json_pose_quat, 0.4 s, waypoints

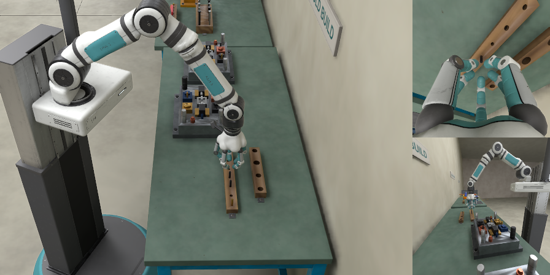R 588 165 951, 0 1 -100, 98 17 0, 28, tips 0 -22 147, 21 -7 147, 13 18 147, -13 18 147, -21 -7 147. Base. Camera 1019 -1078 2164, -30 71 -64, 92 40 1
{"arm": {"position": [0.588, 0.165, 0.951], "rotation": [0.003, -0.643, -0.766, -0.001], "gripper": 0.028, "thumb": [0.000, -0.022, 0.147], "index": [0.021, -0.007, 0.147], "middle": [0.013, 0.018, 0.147], "ring": [-0.013, 0.018, 0.147], "little": [-0.021, -0.007, 0.147]}, "base": [0.000, 0.000, 0.000]}

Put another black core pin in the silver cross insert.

{"arm": {"position": [0.588, 0.164, 0.935], "rotation": [0.001, -0.643, -0.766, -0.002], "thumb": [0.000, -0.021, 0.147], "index": [0.020, -0.007, 0.147], "middle": [0.012, 0.017, 0.147]}}
